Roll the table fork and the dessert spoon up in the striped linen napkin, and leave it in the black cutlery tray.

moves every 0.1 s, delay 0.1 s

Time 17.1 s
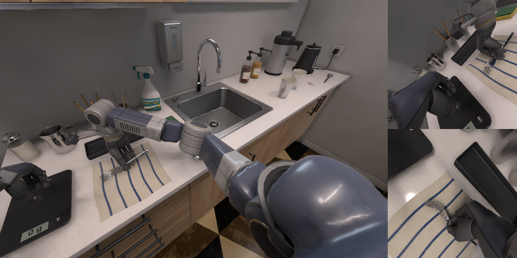C541 R434623331543577453448564557000t515543623i521551626m504551624r487546621l473549610e503581330 L392601296500600500532500405022t515472625i521435625m504435625r488434622l472432609e378578201

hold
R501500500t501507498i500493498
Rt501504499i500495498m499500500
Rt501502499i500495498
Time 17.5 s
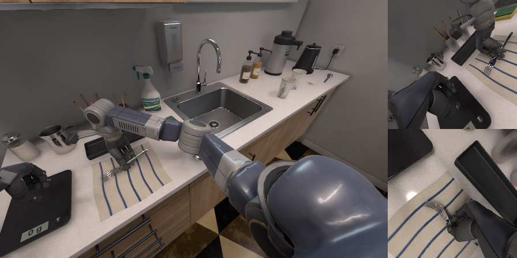C541 R434623331544577453448564556000t515543623i521551626m504551624r487546621l473549610e502579330 L392601296500600500532500405022t515472625i521435625m504435625r488434622l472432609e378578201

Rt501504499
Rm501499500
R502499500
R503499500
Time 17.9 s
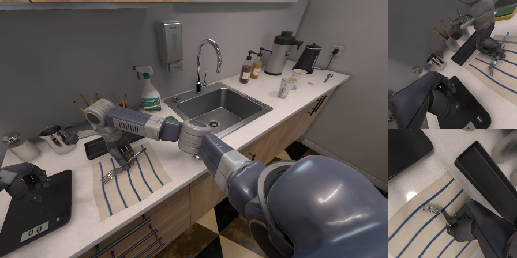C541 R434623331544577453448564557000t514540624i521548625m504550624r487546621l473549610e502579330 L392601296500600500532500405022t515472625i521435625m504435625r488434622l472432609e378578201

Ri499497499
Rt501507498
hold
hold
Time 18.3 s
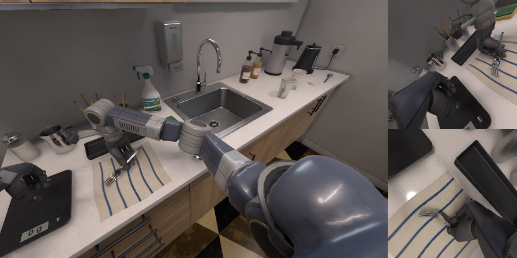C541 R434623331544577453448564557000t514540624i521549625m505550625r487546621l473549610e502580330 L392601296500600500532500405022t515472625i521435625m504435625r488434622l472432609e378578201

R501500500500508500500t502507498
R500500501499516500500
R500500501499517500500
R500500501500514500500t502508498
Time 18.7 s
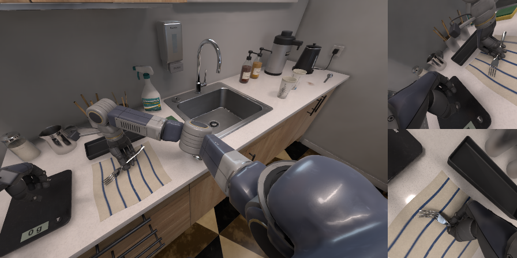C541 R433623331536576446458565563000t514540624i521549625m505550625r487546621l473549610e503580330 L392601296500600500532500405022t515472625i521435625m504435625r488434622l472432609e378578201

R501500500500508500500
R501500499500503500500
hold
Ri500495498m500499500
